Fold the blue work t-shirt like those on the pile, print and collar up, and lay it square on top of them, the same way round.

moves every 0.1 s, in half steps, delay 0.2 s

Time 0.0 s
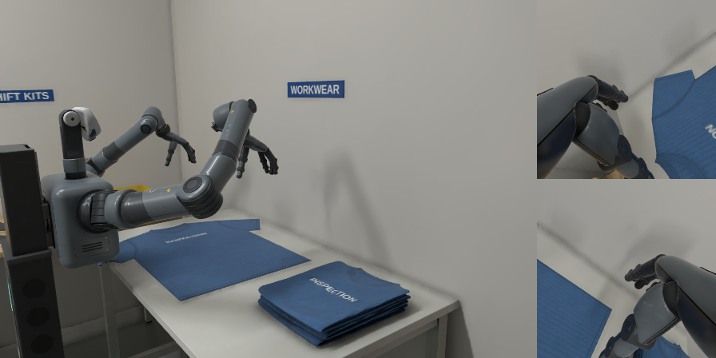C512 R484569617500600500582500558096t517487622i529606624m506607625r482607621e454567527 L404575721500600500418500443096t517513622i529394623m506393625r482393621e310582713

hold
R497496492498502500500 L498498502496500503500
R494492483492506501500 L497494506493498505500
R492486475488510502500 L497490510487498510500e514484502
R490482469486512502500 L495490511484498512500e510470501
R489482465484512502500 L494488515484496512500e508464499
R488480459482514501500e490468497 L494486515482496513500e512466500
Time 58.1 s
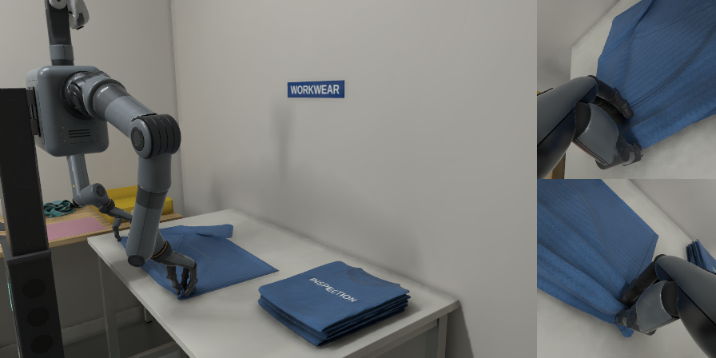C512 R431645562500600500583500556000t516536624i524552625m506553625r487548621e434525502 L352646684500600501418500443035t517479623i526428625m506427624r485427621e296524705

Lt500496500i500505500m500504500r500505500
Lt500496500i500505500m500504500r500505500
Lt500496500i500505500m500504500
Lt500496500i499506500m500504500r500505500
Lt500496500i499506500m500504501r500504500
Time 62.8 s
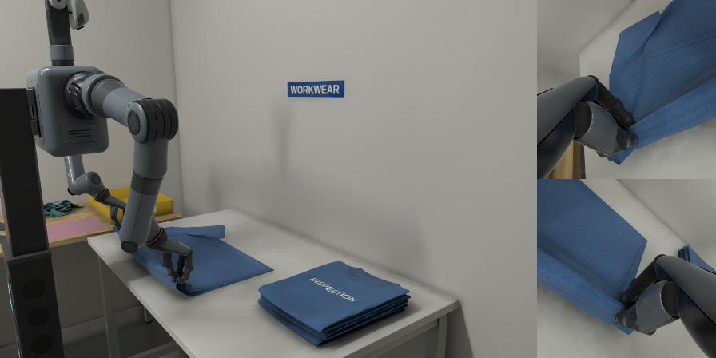C512 R429633561500600500582500557000t516536624i524552625m506553625r487548621e435514498 L350633684500600500418500443000t516464624i524447626m506447625r487452621e291511707

R536452525 L534450524
R538452525500502498500 L534450524
R536454523 L531454520
R527462518500500500500 L525464517
R520474513 L518474512
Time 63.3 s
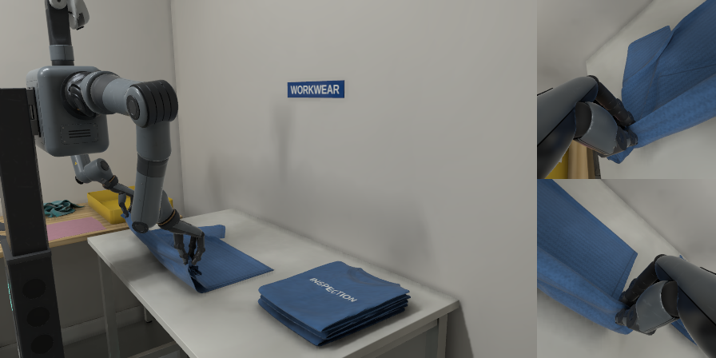C512 R439620567500600499582500557000t516536624i524552625m506553625r487548621e435505497 L358620690500600500418500443000t516464624i524447625m506447625r487452621e290501707

R513486508 L509484507
hold
R500500500
hold
hold
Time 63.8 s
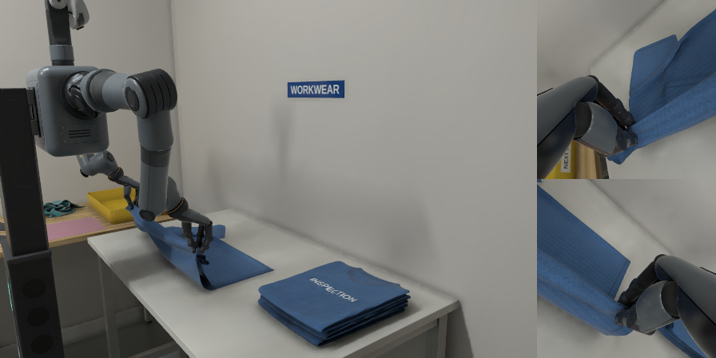C512 R442616570500600500582500557000t516536624i524552625m506553625r487548621e435502497 L361615692500600500418500443000t516464624i524447625m506447625r487452621e289499706

hold
hold
hold
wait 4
R491510493 L495510497
R482522486502502500500 L489522493
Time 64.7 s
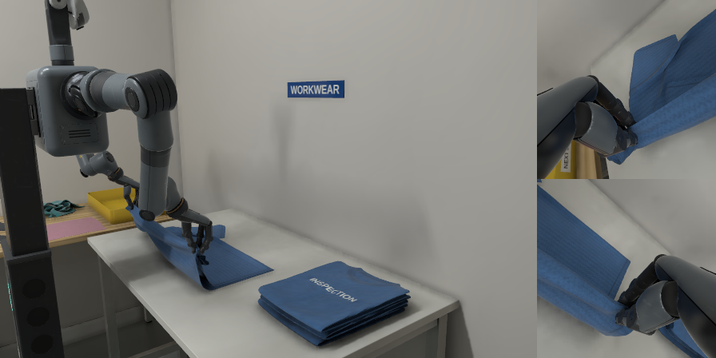C512 R442616570500600500582500557000t516536624i524552625m506553625r487548621e435502497 L361615692500600500418500443000t516464624i524447625m506447625r487452621e289499706

R471536480e505524505 L482536488e511526507
R464546477500500500500 L478546485e515534506
R458552474 L475554483
R453556468 L473558482
R453556468 L471560482
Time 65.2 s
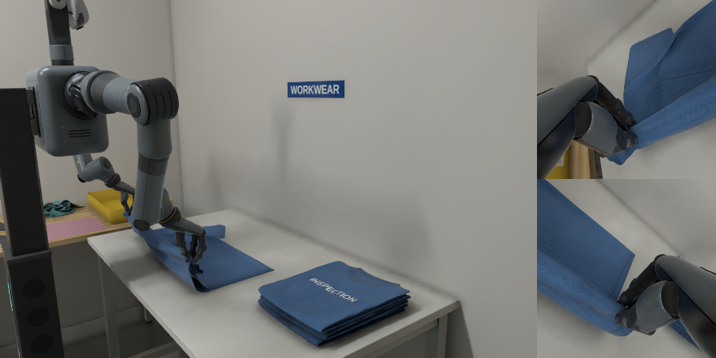C512 R436624565500600500582500557000t516536624i524552625m506553625r487548621e435510498 L357624689500600500418500443000t516464624i524447625m506447625r487452621e292506707

R455554468 L473558482
R458548472 L475550483
R464542475 L478544485
R471534480 L480536489
R478526485 L484528490
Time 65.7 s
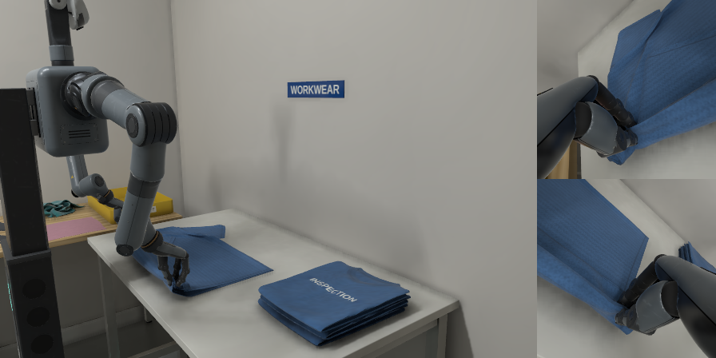C512 R424639557500600500583500556000t516536624i524552625m506553625r487548621e433521498 L350639685501600500418500443000t516464624i524447625m506447625r487452621e293518706

R484516488 L489518491
R489510491 L491512493e508510499
R495506495
R498502498
hold
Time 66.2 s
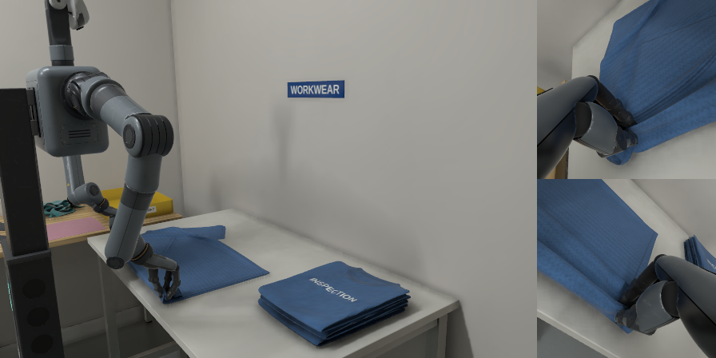C512 R419644554500600500583500556000t516536624i524552625m506553625r487548621e431525499 L347645682501600500418500443000t516464624i524447625m506447625r487452621e294522705

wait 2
L498498500t505469486
L498498498502498502500t503479492i499510496m500502497r499494501
L498498498t501502499i501491500m500489500r499484501
L498498498500500500500t500518500i502481499m500477501r498472501
L498496498t501522500i502478499m500480499r498481500
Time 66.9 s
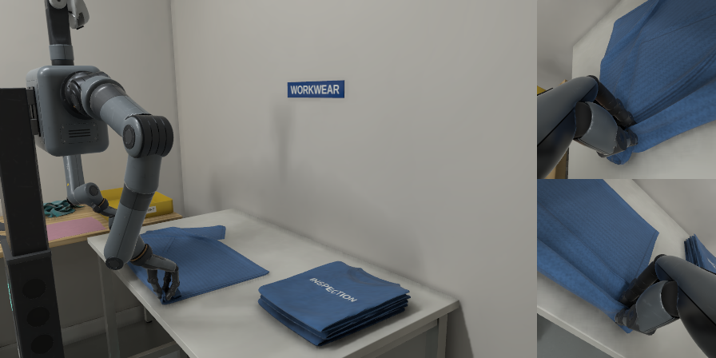C512 R419644554500600500583500556000t516536624i524552625m506553625r487548621e431525499 L347645682500600500418500443001t516464624i524447626m506445625r487449622e294522705

L498496498i502482499r499491499
L498496498t500507500i501492500m500496499r500496499
L498496498r500497499
L500496498t500499500
L500494500i500501500
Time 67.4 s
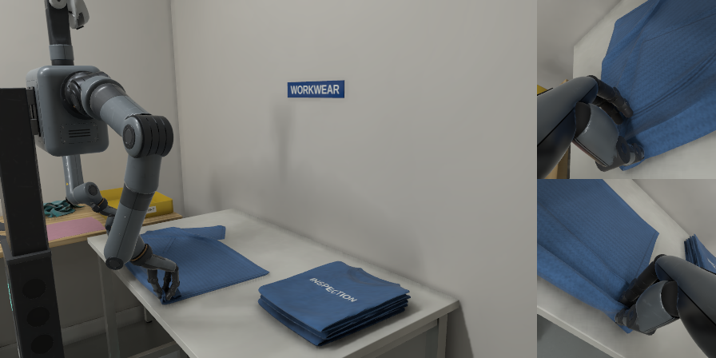C512 R419644554500600500583500556000t516536624i524552625m506553625r487548621e431525499 L346644682500600500418500443043t517484624i526423625m506424624r485426622e294521705

L500492500
L500490500
L502486500
L504478499
L508470499
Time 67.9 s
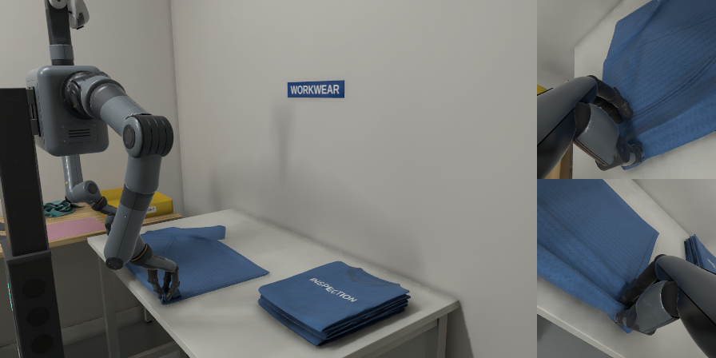C512 R419644554500600500583500556000t516536624i524552625m506553625r487548621e431525499 L346642682500600500418500443042t517483624i526424625m506424625r485424621e293519705

L512462498
L514458500
L514458500
L514466498
L512476498
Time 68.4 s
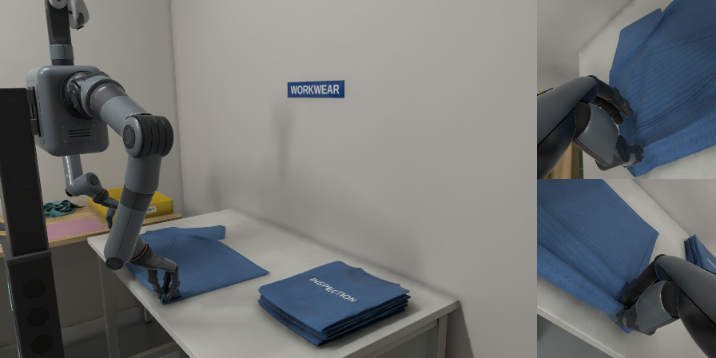C512 R419644554500600500583500556000t516536624i524552625m506553625r487548621e431525499 L349632682500600500418500443042t517483624i526424625m506424625r485424621e291512706

L508486501
L504496501
hold
hold
R498500498502498500500t505533485m500490495r500500499 Lt500498500i500502500m500502500r500502500
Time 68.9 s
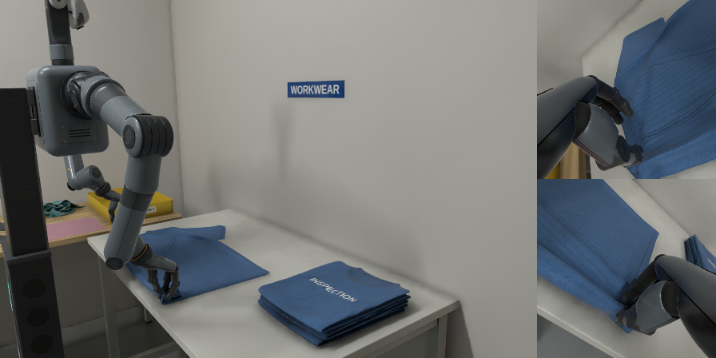C512 R419644554500600500583500556000t516536624i524552625m506553625r487548621e431525499 L351628682500600500418500443042t517483624i526424625m506424625r485424621e290510706

R497502496t503522491i499490496m500497497r499506501 L500500500500502500500t500495500
R495502493t502500498i501509501m500511500r499515501 Lt500498500
R493500493t501485500i502519500m500519500r498523501 Lt500496500i500503500m500502500
R491500493t501481500i502519500m500516500r498518500e504498501 Lt500501500i500501500m500501500
R491500495t500482500i502516499m500513499r499509499
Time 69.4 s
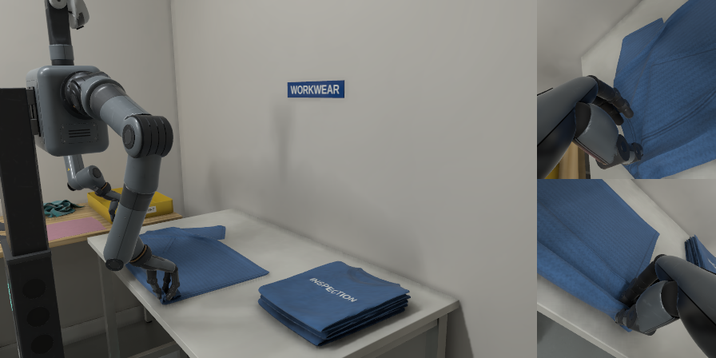C512 R418644553500600501582500557003t517537623i524556626m506558625r487557622e431525498 L351628682500600500417500444037t517480624i526426625m506426625r485426621e290510706

R491498495t500493500i501507499m500506500r499506499 Li500499500m500499500
R489498493m500503500
R489498493
R491498495r500501500
R493496495
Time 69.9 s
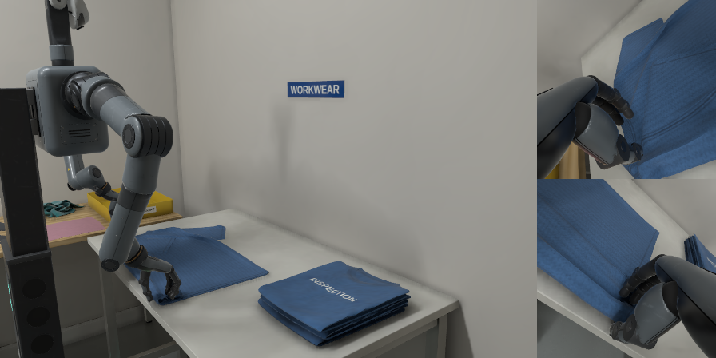C512 R416644551500600500582500557038t517519624i526574625m506574625r485574621e431525498 L351628682500600500417500444037t517480624i526427625m506426625r485426621e290510706

R495492495 L500498500
R495488497 L504490499
R498482498 L508480499
R502470500 L510472499
R505458503 L512466498
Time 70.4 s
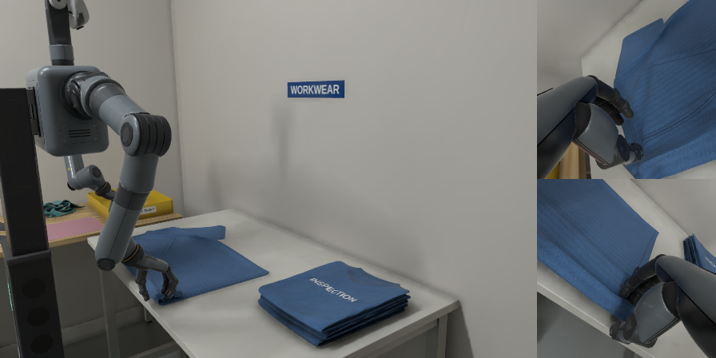C512 R414642550500600500582500557038t517519624i526574625m506574625r485574621e430523497 L351627682500600500417500444038t517480624i526427625m506426625r485426621e290508706

R511448509 L514462498
R518440514 L516460498
R527432516 L518458498
R531428520 L516456500
R536426523500500500500 L516456498
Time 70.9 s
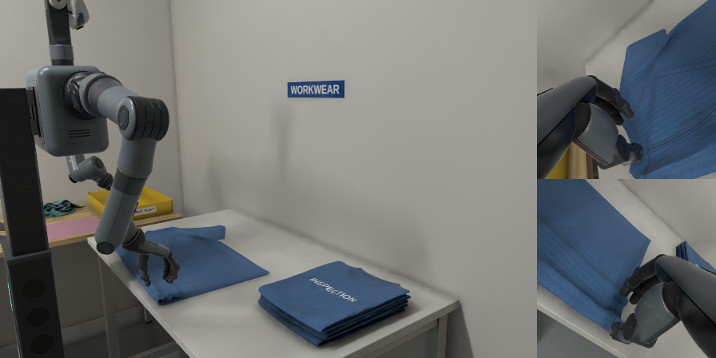C512 R417629552500600500582500557038t517519624i526574625m506574625r485574621e430510494 L355617681500600500418500443038t517480624i526427625m506426625r485426621e288501706

R536426525 L516456498
R536426525 L518456498
R536428523 L516458500
R531436522 L514462500
R527448518 L514468498
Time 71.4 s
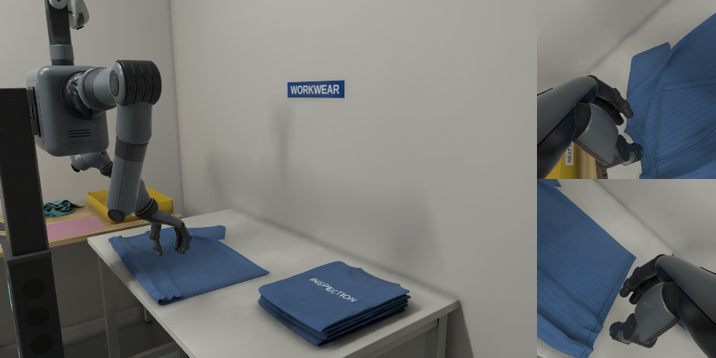C512 R426609559500600500582500557038t517519624i526574625m506574625r485574621e427491491 L359605681500600500418500443038t517480624i526427625m506426625r485426621e286493704

R518466512 L512478496498500498500e508480501
R509482505 L508486497e515482504
R506488503 L508490501e519486505
R506490501 L504492499e517484506
R505492503e487496496 L502492502e517484506
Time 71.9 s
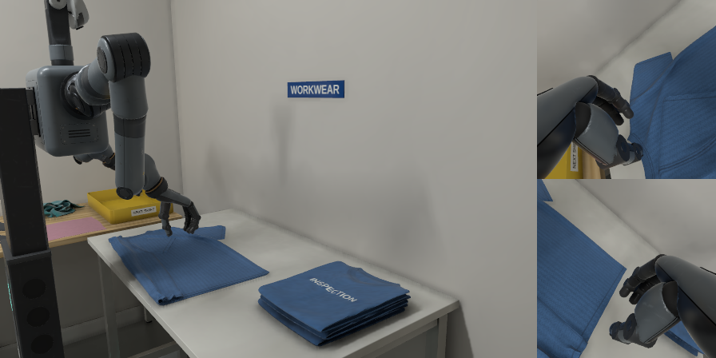C512 R431598562500600500582500558038t517519624i526574625m506574625r485574621e424482491 L362598680500600500417500444038t517480624i526427625m506426625r485426621e288488704

Re491500495 L500494502
R501496504
hold
hold
hold
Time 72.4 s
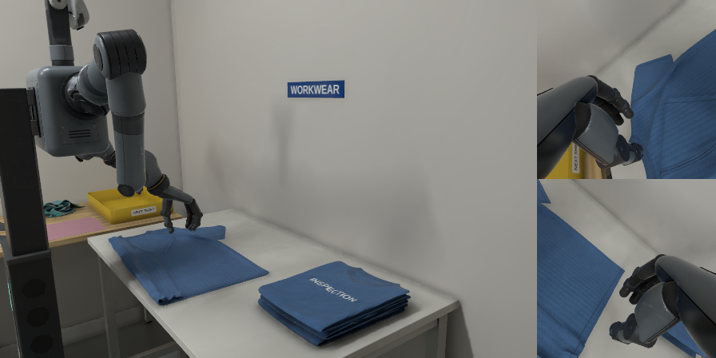C512 R432597563500600501582499557038t517519624i526574625m506574625r485574621e422482491 L362597681500600500417500444038t517480624i526427625m506426625r485426621e290486704

R500500500
hold
R509498507 L515498504
R522496515 L532494510
R533494522 L547492516
R540494523 L555492519e526512515
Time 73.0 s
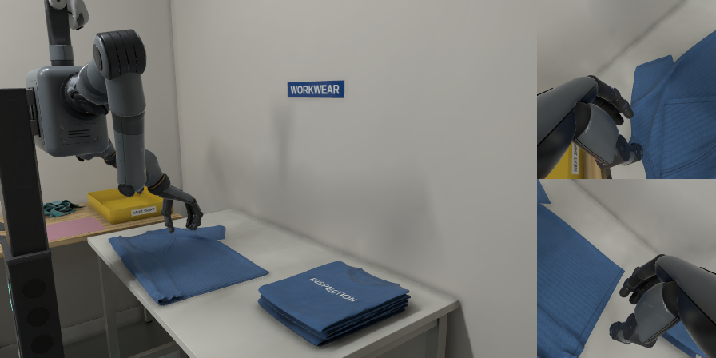C512 R434596564500600501582499557038t517519624i526574625m506574625r485574621e423482491 L365596682500600500417500444038t517481624i526427625m506426625r485426621e292486706

R544492526 L564492521e526520515
R546492528 L566492523e532520516
R549490530 L570490525e539518517
R553490531 L576490526e545516518
R553490535 L581490527502498498500e557514516
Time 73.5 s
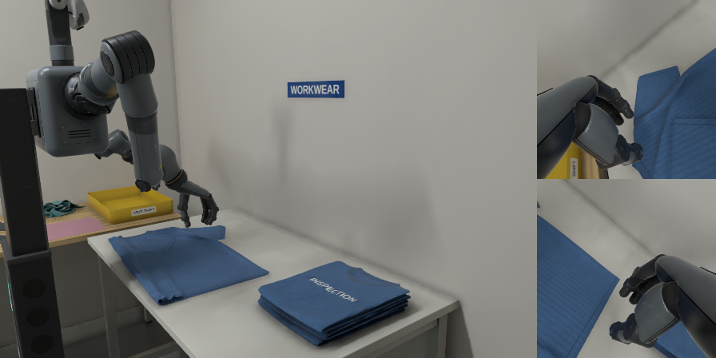C512 R446594571500600501582500558038t517519624i526574625m506574625r485574621e427483493 L382594687500600500417499444038t517481624i526427625m506426625r485426621e300490710

R558490536 L584488527e563508515
R558490536 L584488527e562502514
R558488536 L585488529
R557488534 L583490529
R557488534 L583488529
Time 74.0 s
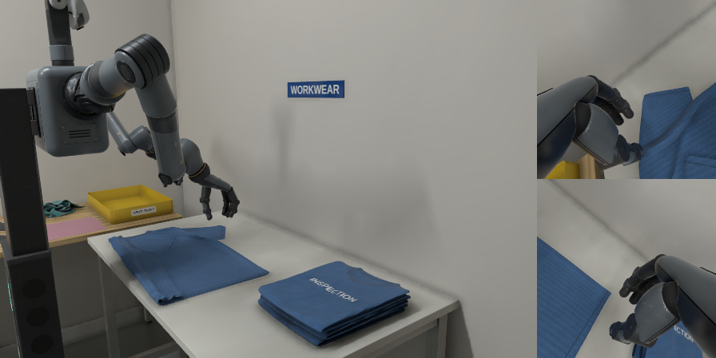C512 R460592581500600501582500558038t517519624i526574625m506574625r485574621e433486498 L404591695500600500418500443038t517481624i526427625m506426625r485426621e316492714

R555490535 L581488527
R553490535498502498500 L580488525e564498497
R551490531 L576490524e562494495
R549490530500500500500 L570490525
R544490528 L564490523
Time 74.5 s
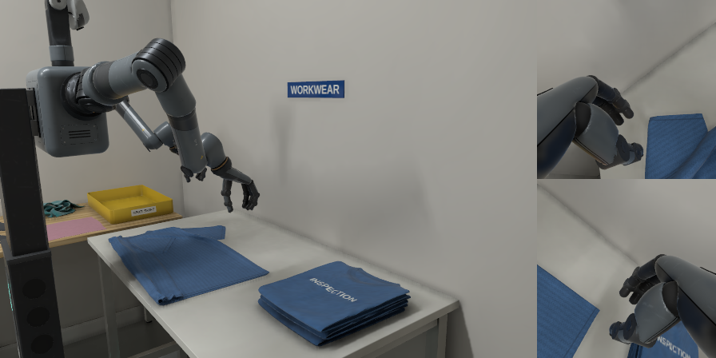C512 R475589590500600500582500557038t517519624i526574625m506574625r485574621e440487504 L426589702500600500418500443038t517481624i526427625m506426625r485426621e332492714

R540492525 L559492520
R535492521 L553492517500500498500
R531494518 L545494516
R520494511 L528496510
R507498505
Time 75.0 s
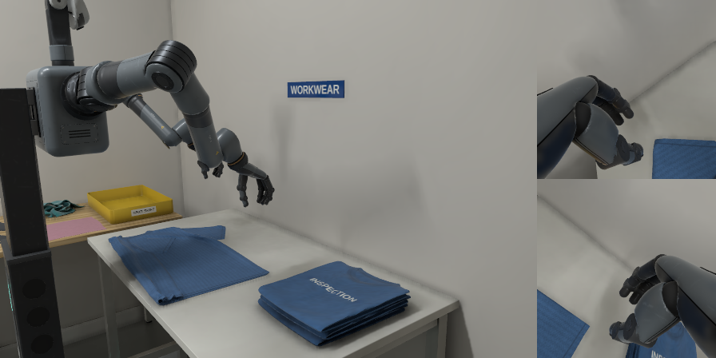C512 R486587596500600500582500557038t517519624i526574625m506574625r485574621e445488510 L441587707500600500418500443038t517481624i526427625m506426625r485426621e343493712

hold
hold
L498498500
hold
L502502500
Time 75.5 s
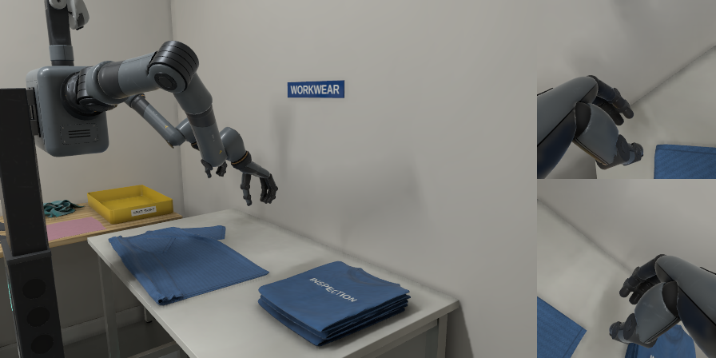C512 R486587597500600501582500557038t517519624i526574625m506574625r485574621e446488511 L443586707500600500418501443038t517481624i526427625m506426625r485426621e344493712

R500508500e500512498 L500508500e504502497
R500518500e500524498 L500518500e504512497
R498530500e500532500 L500530500e502528500
R500538500e500538502 L500540500e500538500
R500548500e502546502 L500548500e500546500
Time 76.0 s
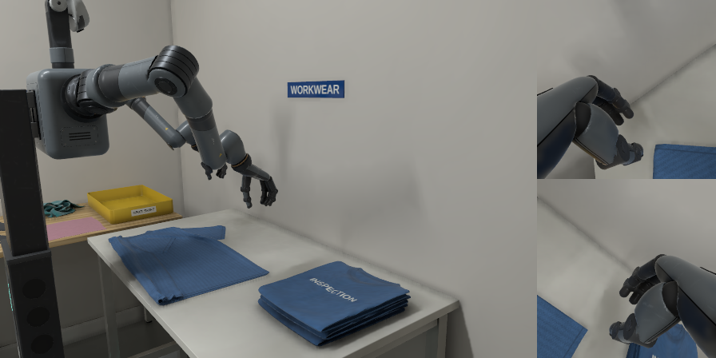C512 R486591597500600501582500557038t517519624i526574625m506574625r485574621e446492511 L443590707500600500418501443038t517481624i526427625m506426625r485426621e345496712

R500548500e503544504 L500548500e502546500
R500546500e502544502 L500546500e502544500
R500536500e500538500 L498536500e500536500
R498532500e500534500 L498532500e498534500
R498532500e500534500 L500532500e500534500
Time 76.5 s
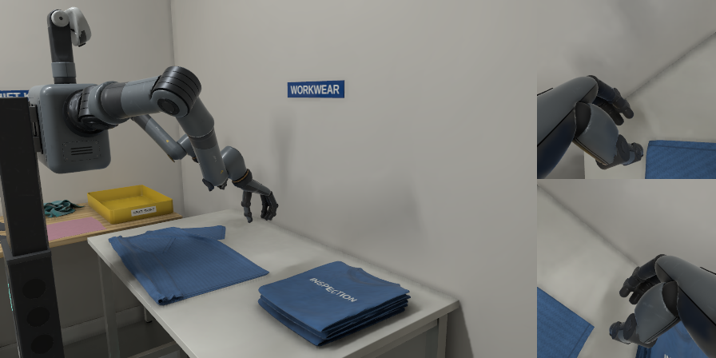C512 R487603597500600500582500557038t517519624i526574625m506574625r485574621e446504511 L443602707500600500418500443038t517481624i526427625m506426625r485426621e345508712

R500532500e500534500 L500534500e500534500
R502532500e500532500 L500532500e500532500
R500532500e500532500 L500532500e500532500
R498532500e500532500 L500530500e500530500
R498532500e500532500 L498532498e500532500
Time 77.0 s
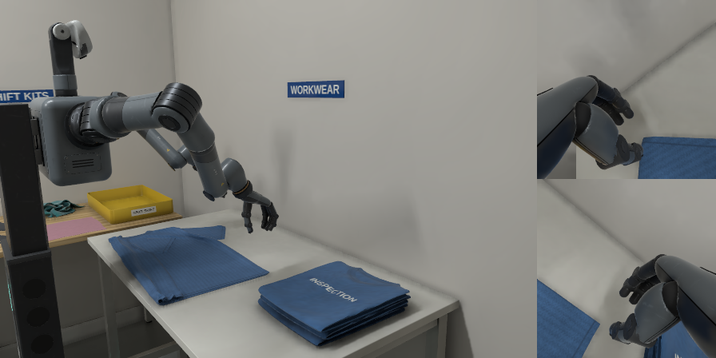C512 R487611597500600500582500557038t517519624i526574625m506574625r485574621e446512511 L443611707500600500418500443038t517481624i526427625m506426625r485426621e345516712

R500530500e500532500 L498532498e498532498
R500534500e500536500 L500536500e498536498
R500540500e500540500 L500538500e500540500
R500540500e500540500 L500540500e500540500
R500538500e500538500 L500538500e500540500
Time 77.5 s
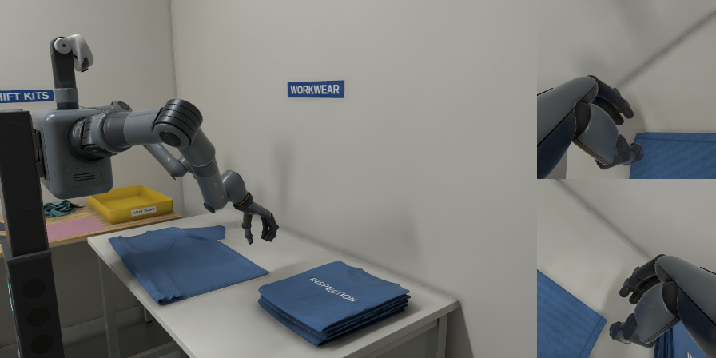C512 R486621597500600500582500557038t517519624i526574625m506574625r485574621e446522511 L443620707500600500418500443038t517481624i526427625m506426625r485426621e345526712

R500540498e500540500 L500540500e500540500
R500536500e500538500 L500536500e500538500
R500536500e500536500 L500536500e500536500
R500536500e500536500 L500536500e500536500
R500532500e498536500 L500532500e500534500
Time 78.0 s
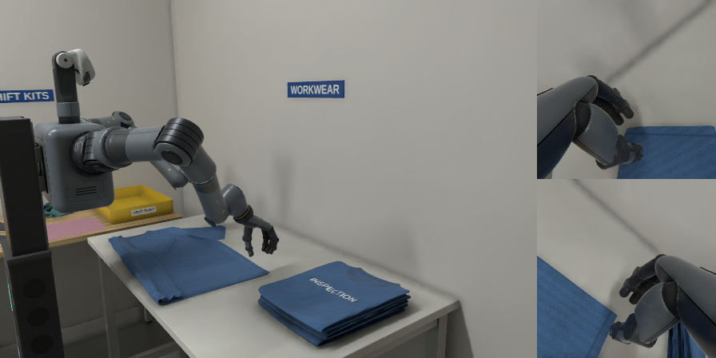C512 R487631597500600500582500557038t517519624i526574625m506574625r485574621e446532511 L443631707500600500418500443038t517481624i526427625m506426625r485426621e345536712

R500524500e495532497 L500524500e498530500
R500514500e498518498 L498514500
Re500506500
L500500500
hold
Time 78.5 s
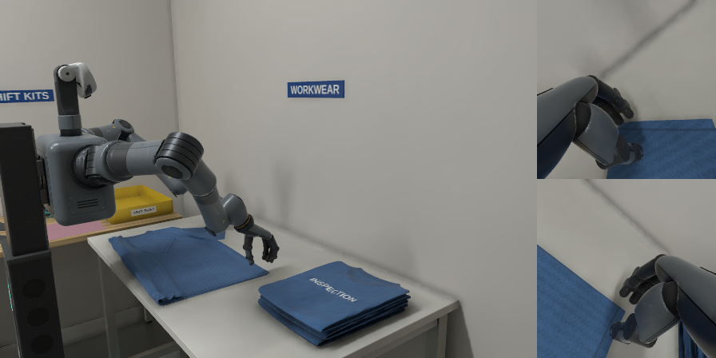C512 R487636597500600501582500557038t517519624i526574625m506574625r485574621e445538510 L443636707500600500418501443038t517481624i526427625m506426625r485426621e345542712

hold
R500512498498502500500 L498514498
R497524496 L496526499
R498530498 L496532499
R500530500 L498534498
R500528500 L500530500
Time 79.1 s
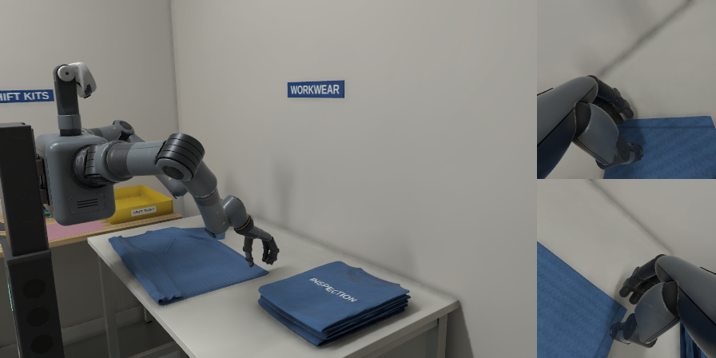C512 R486640597500600500583500556038t517519624i526574625m506574625r485574621e447540512 L442640707500600500418500443038t517480624i526427625m506426625r485426621e345545712

R500524500 L498524500
R500516500 L500514500
R500510500 L500510500
hold
L498504500498500502500i500499500
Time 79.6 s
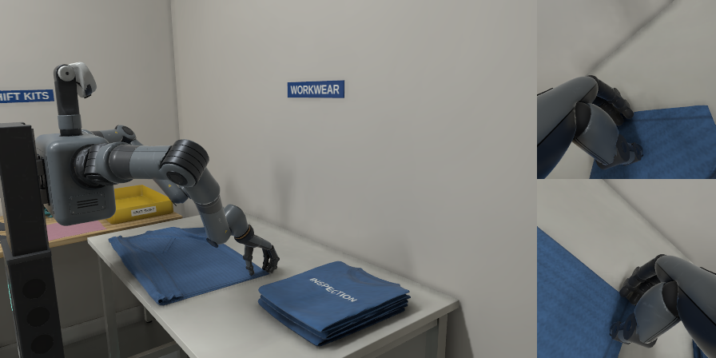C512 R487646597500600500583500556038t517519624i526574625m506574625r485574621e448543513 L442646707500600500418501443038t517481624i526427625m506426625r485426621e346549712

hold
hold
Rt500504500i500497500m500497500r500497500 Lt500497500i500502500m500503500r500503500
R500502500t500506500i500495500m500495500r500495500 Lt500495500i500504500m500505500r500505500
R500504500m500495500r500495500 Lt500495500
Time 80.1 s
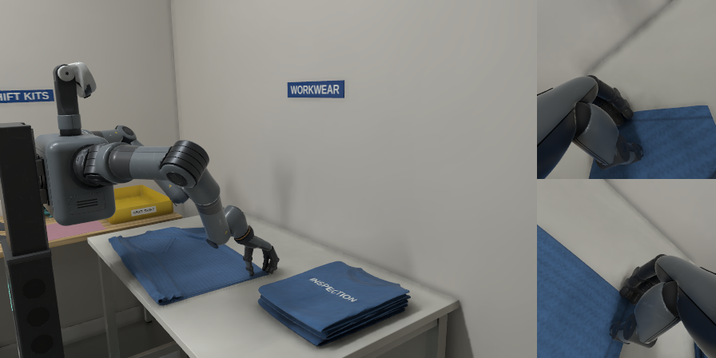C512 R486646597500600500583500556038t517520624i526574625m506574625r485574621e448544513 L442646707500600500418500443038t517481624i526427625m506426624r485426621e346549712

R500506500t500506500i500495500m500495500r500495500 L500506500t500495500i500505500m500505500r500505500
Rt500506500i500495500m500495500r500495500 Lt500495500i500505500m500505500r500505500
Ri499495500m500495500r500495500 Lm500505500r500505500
Rt500506500i499495500m500495500r500495500 L498508500t500496500i500505500m500505500r500505500
Rt500507499i499494500m500495500r500495500 Lt500495500i500505500m500505500r500505500
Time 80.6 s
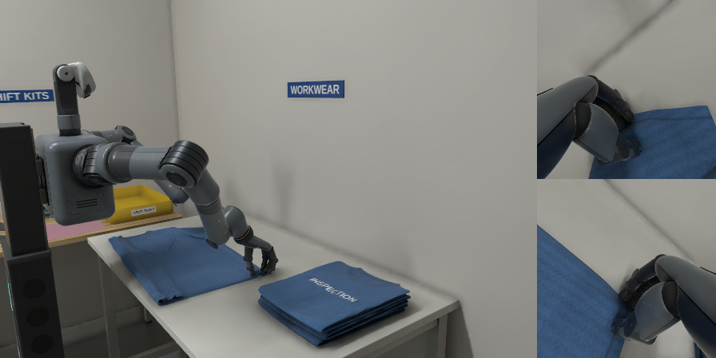C512 R486646597500600500583501556024t517525624i525566625m506566625r486566621e448544513 L442646707500600500418500443024t517474624i525433625m506433624r486434621e347549711

R502506500500500498500t500508499i499494500m500495500r500495500 Lt500495500m500505500r500505500
Ri499494500m500494500r500494500 Lt500494500i500505500m500505500r500505500
Rt500506500i499494500m500494500r500494500 Lt500494500i500505500m500505500r500505500
Rt501505500i499494500m500494500r501494500 Lt500494499i500505500m500505500r500505500
Rt501506500i499493500m500494500r501494500 L500506500t500493499i500505500m500505500r500505500
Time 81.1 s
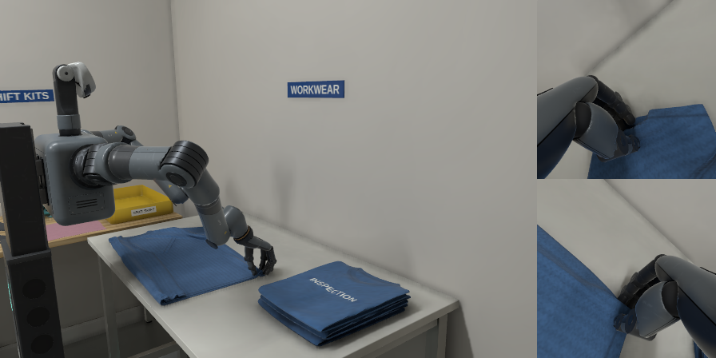C512 R486646597500600499583500556010t516532624i525558625m506559625r486558621e448544513 L442646707500600500418500443012t517469624i525439625m506441624r486441621e346549712

Rt501502499i499493499m500494499r501494500 Lt500493499i500505500m500505500r500505500
Ri499493498m500494499r501494500 L500508500t500495500i500505500m500505500r500505500
R502506500t501504499i500496499 Lt500495500i499505500m500505500r500506500
Rt501516496i499493497m500497498 Lt500494500i499506500m500505500
Rt503527491i499487495m500495497 Lt500497499i499507498m500505499
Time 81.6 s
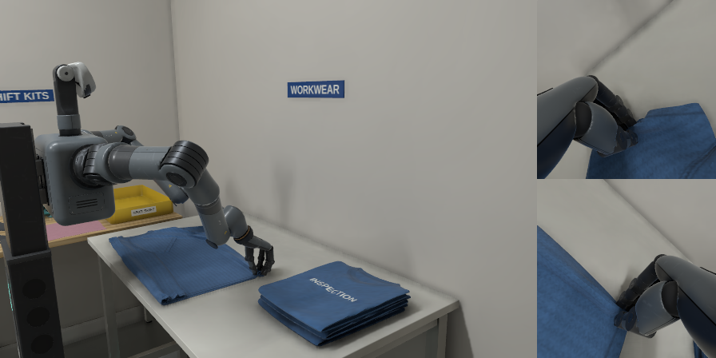C512 R486646597500600500583500556002t516532624i524550625m506551625r487549622e448544513 L442646707500600500418500443000t517463624i524445625m506447625r487449621e346549712

Rt504534485i499483492m500492495 L498508500t501489497m500504498
Lt502477491i499513495m500507496
Ri499482492 Lt504467486i499518492m500509495
Lt505465484i498520491m500510494
Rt505532486m500490495 L500506500
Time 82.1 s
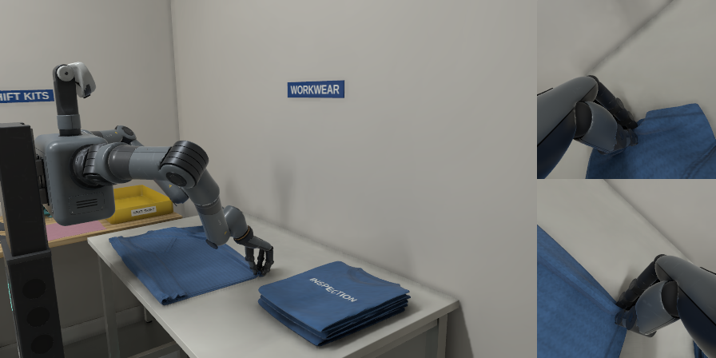C512 R486646597500600500583500556000t516536624i524551625m506553625r487548621e448544513 L442646707500600500418500443000t516463625i524448625m506449625r487452621e346549711

R502506500m500489495
hold
Ri498481491
Rt505533485
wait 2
R504500501500500502500 L500500502
R508492503 L501490504502502500500
R513488506502500500500 L507482509
R516484510503500495500 L514474512501500496500
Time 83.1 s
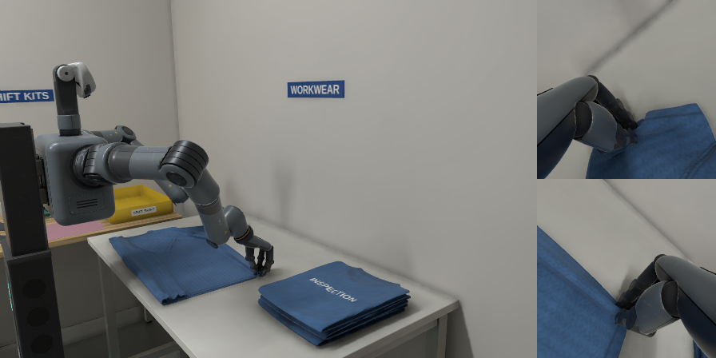C512 R487645597500600500583501556000t516536624i524550625m506553626r487548621e448543513 L442645707500600500418500443000t516462624i524448625m506449625r487452621e346549712

R524484515505500493500 L520472515503500494500
R533488522505500493500 L529472520505500493500
R545492530505498493500 L538474525505500493500
R552494537505498493500 L547476530505500493500
R556496539505500491500 L549478536507500491500e523500493
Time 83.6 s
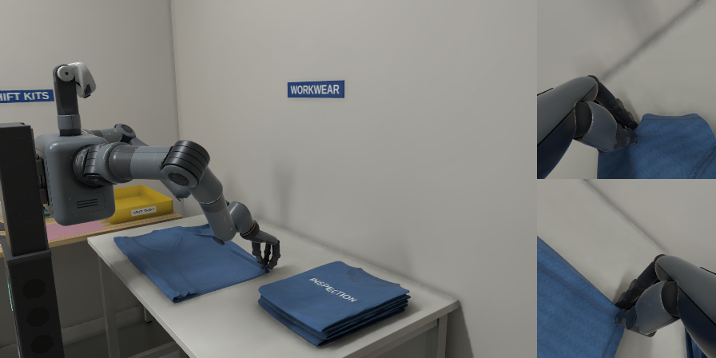C512 R495642602505600504582494557000t516536624i524550625m506553626r487548621e450544516 L449638712505600503418506444000t516462624i524448625m506449625r487452621e347547711

R558496540505500491500 L552478537507500491500
R558496540505500491500e519516538 L550480538505500491500
R558496540507500491500e516518542 L549484534505500491500
R556498537505500493500 L545488532505500493500
R549500534503500495500 L540490529503500495500
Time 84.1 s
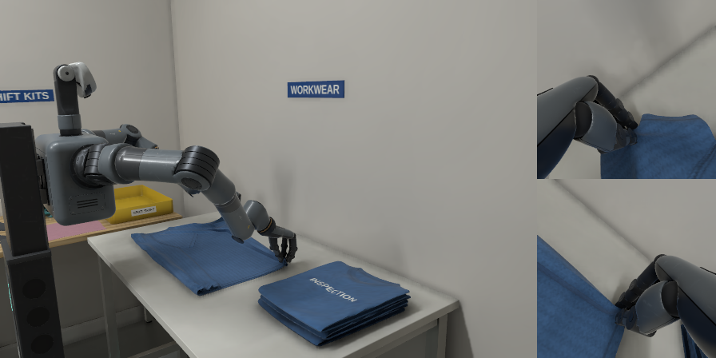C512 R510641613512599509581486556000t516536624i524550625m506553626r487548621e454549525 L463632721512599508418515444000t516462624i524448625m506449625r487452621e354548709

R540498529 L532488524
R527500518 L522492515
R513498508 L511494509
R504498501
hold
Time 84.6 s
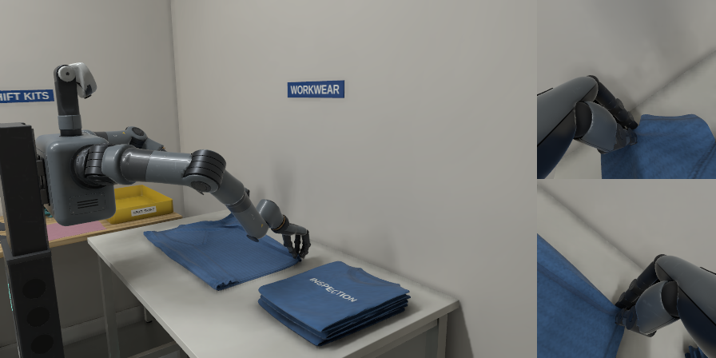C512 R520641619513599510581483556000t516536624i524550625m506553626r487548621e457552533 L470630727514599509418517445000t516462624i524448625m506449625r487452621e360550706

hold
hold
hold
L500500500
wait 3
R495494497501500496500 L493484495502498498500
R491486495501502494500 L484468488503498495500
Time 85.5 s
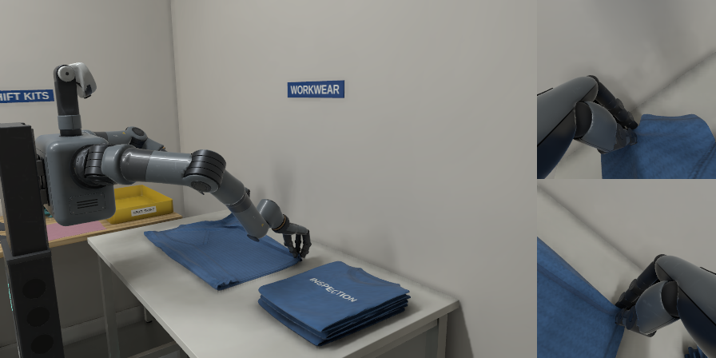C512 R520641619514599510581483556000t516536624i524550625m506553626r487548621e457552532 L470630727514599510419517445000t516462624i524448625m506449625r487452621e360550706

R485478492503500494500 L473448480505500493500e462462517
R480470489505500491500 L462436473505500493500
R473470482507500491500 L449432467505500491500
R469468480509500489500 L440432458507500489500
R462472475510500486500 L431440451509500489500
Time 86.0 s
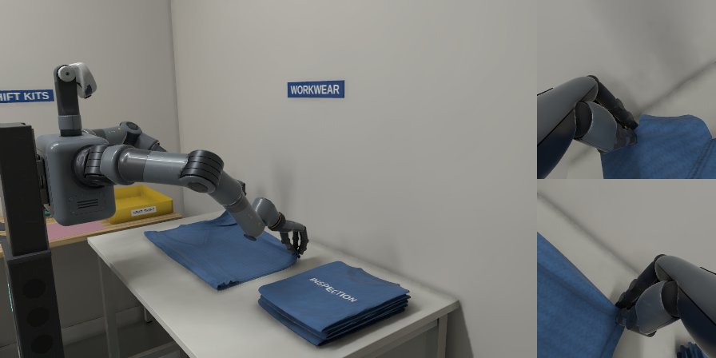C512 R517636617520597512580477555000t516536624i524550625m506553626r487548621e454551525 L464618722519597514420524445000t516462624i524448625m506448625r487452621e348542711

R460476473510500486500 L424450446510500486500e423478513
R458484472510498486500 L417466441510500486500e426486508
R458492474510498484500 L415484439510500486500e430498506
R462504475512500484500 L415514443510500486500e442516504
R467512478512500486500 L420538447510500486500e456528504
